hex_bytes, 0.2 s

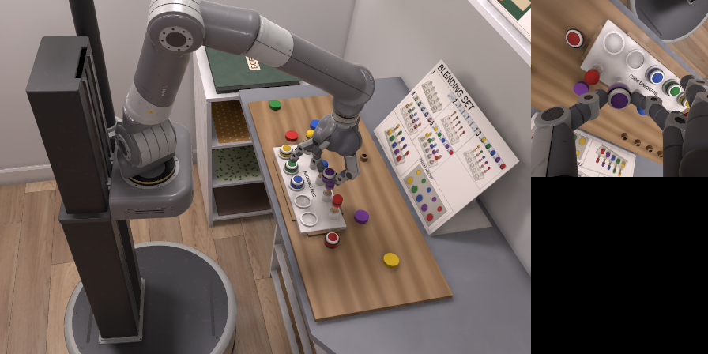R 227 940 907, -2 100 3, -72 -3 70, 31, tips 0 -29 175, 30 95 177, 0 26 177, -30 94 176. Base. Camera 1098, 5 73 68, 100 -7 0

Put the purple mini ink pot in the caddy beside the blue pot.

91F92C925800800800E44800800800800800800800800800800800800800800800
